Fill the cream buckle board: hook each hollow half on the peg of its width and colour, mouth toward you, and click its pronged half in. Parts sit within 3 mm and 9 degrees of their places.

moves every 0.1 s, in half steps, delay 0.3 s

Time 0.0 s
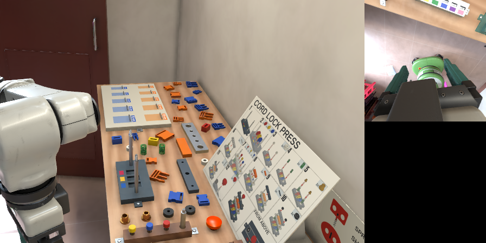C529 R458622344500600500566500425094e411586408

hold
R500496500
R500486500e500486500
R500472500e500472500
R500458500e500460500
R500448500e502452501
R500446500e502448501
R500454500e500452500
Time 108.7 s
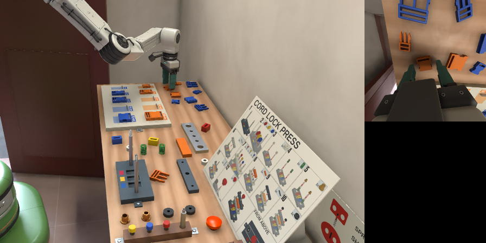C529 R492671647500600500552500414055e443608577

hold
R500502500
hold
hold
hold
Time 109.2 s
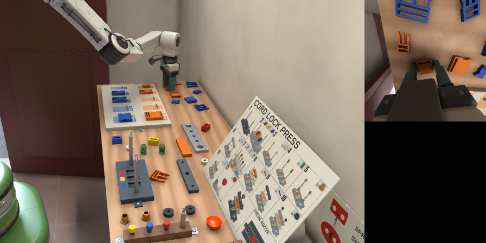C529 R492675647500600500552500415038e442608578

R499500502500500500494
hold
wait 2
R501474498
R499448496e510490482
R493436483500502500500e507492471
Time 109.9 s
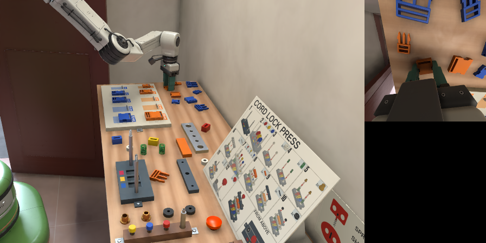C529 R492675647500600500552500415036e442608578

R484446464500506500500
R469466432500514500500
R457486403499520502500
R452496386499524502500e420548422
R449500383499526502500e411544428
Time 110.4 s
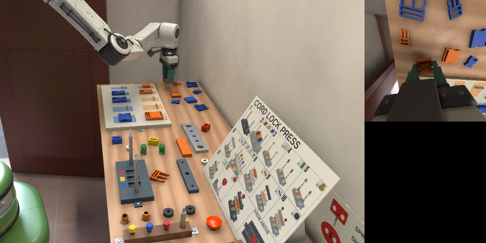C529 R490663641500600500550500413036e440610569

R449506388497524501500e408540440
R456512400497520501500
R470522430497514501500
R483528461499508502500
R492524485
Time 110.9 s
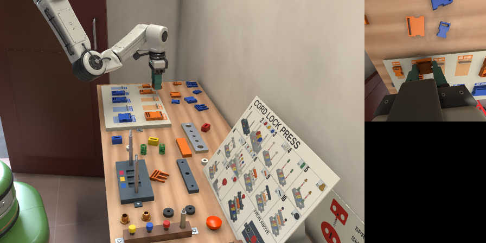C529 R477662613500600500530500405036e416621552

hold
hold
R501500498
hold
R500500500
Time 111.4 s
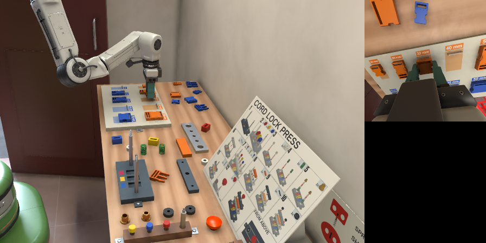C529 R474667605499600500525500403036e411623551

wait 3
R500500500
R499504502
R499506502
R499508502
R500508500
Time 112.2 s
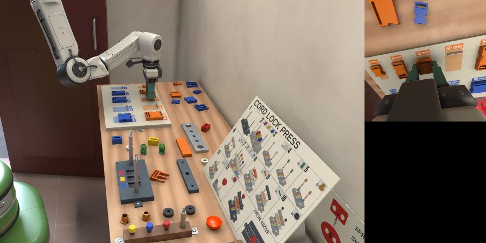C529 R474667605499600500525500403036e411623551

R498508499
R498508499
R500510500
R500508500
hold
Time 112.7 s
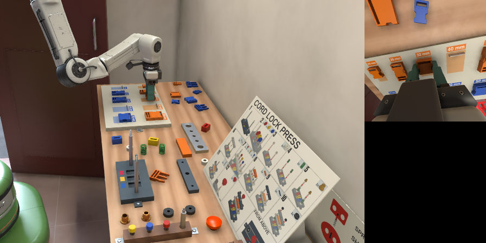C529 R474670606499600500525500403036e410624551

hold
hold
hold
hold
R499500502
hold
hold
R500500500500500500510
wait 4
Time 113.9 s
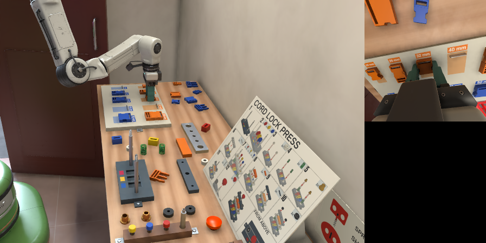C529 R474671606499600500525500403036e410624551

hold
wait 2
R500476500500500500493
R504456501500502500500
R528454505500510500500
R555468507500518500500e556476507
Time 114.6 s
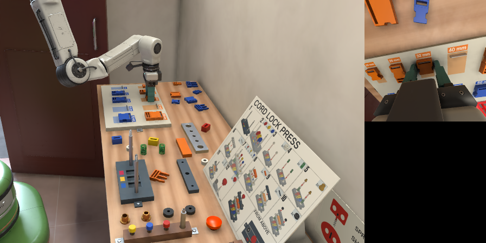C529 R474669606499600500525500403046e410624551

R587484510500528500500e578466512
R605496514501534498500e583460522
R596514513501532498500e571464527
R577530509501526498500
R546540506501516498500
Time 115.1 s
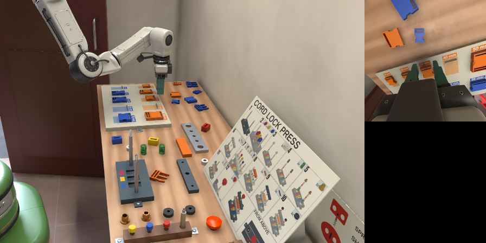C529 R487662607499600500510500400039e421619553

R520540502
R504528499
R501512498
hold
R500500500
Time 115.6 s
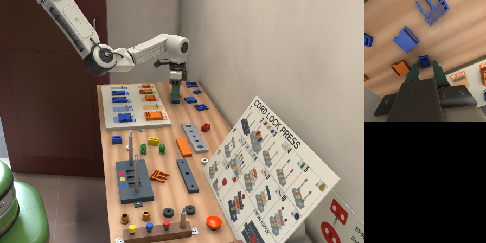C529 R501671609499600500494500400039e433613559

hold
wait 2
R499512502
R501524504500498500481
R501522504
R500510500500498500500
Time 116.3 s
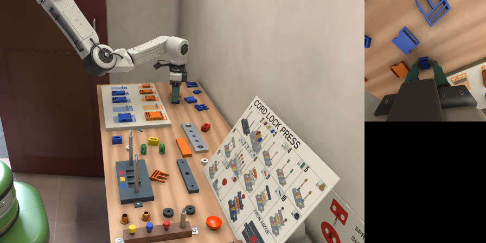C529 R501672609500600500494500400039e432614559

hold
hold
hold
hold
hold
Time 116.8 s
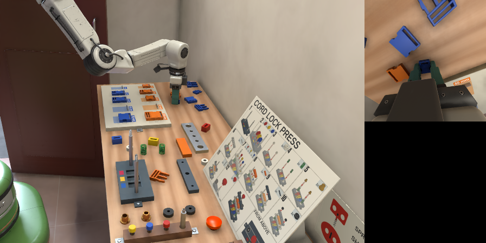C529 R502675610500600500495500400026e432614560

R500500500500500500494
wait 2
R500474500
R497450501
R486440504500498500500e502494486
R465446510500496500500e492502487
R435464521500492500500e469520492
R404484531499488502500
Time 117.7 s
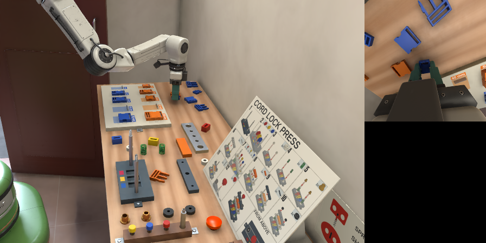C529 R500667610500600500496500400025e433613559

R388496536499486502500
R381498538499484502500
R379500540499484502500e422540515
R379500540500484500500e437528501
R381500540500484500500e473506473
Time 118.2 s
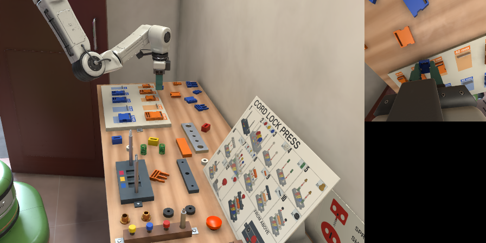C529 R476662618500600500507500400025e418623559

R381500538499484502500e511484451
R386506536499484502500e536470451
R398512531499486502500e547468462
R429524520e545470476
R462530509499496502500e536476484
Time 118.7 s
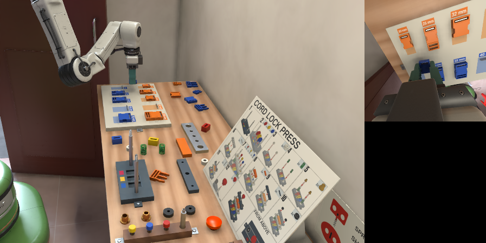C529 R446662629501600500521500402025e413623552

R484522503e519486491
R495510503
hold
hold
hold
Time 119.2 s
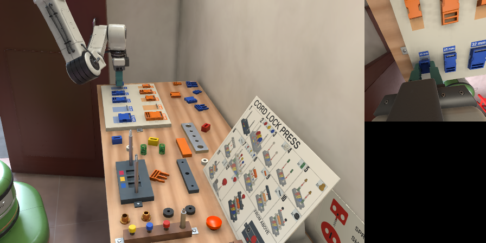C529 R436667632500600500525500403025e420618549

R501502498
R501506498500498500500
R501510498
R499510497
R498508499
R500508500
R500510500
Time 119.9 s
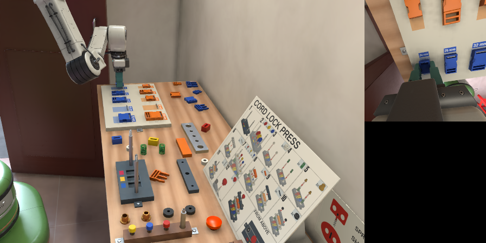C529 R436669631500600500526500403025e420618548

R500510500
R500506500
hold
R500502500
hold
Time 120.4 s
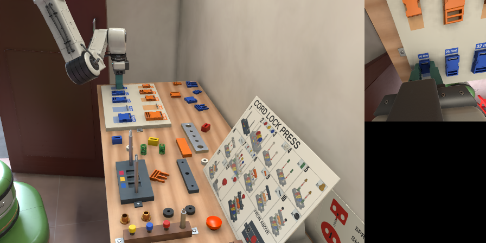C529 R436671631500600500526500403025e420618548

hold
R500500500500500500510
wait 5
R500498500
hold
hold
hold
R500478500500500500522
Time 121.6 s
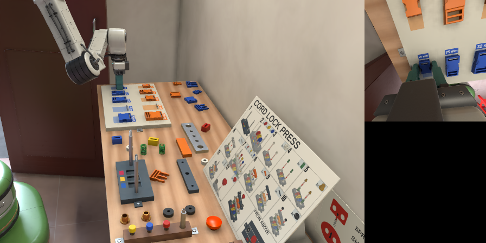C529 R436671631500600500526500403035e420618548

R504456499500496500500
R528454498500482500500
R556468496500464500500
R585484495500444500500
R606494496500430500500
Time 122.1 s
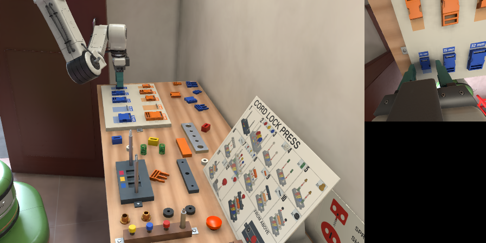C529 R438664631500600500531500405057e423617548

R617498495500424500500
R619500493502422501500
R618500493502422501500
R618498493500422500500e567424513
R618498493500420500500e562426522
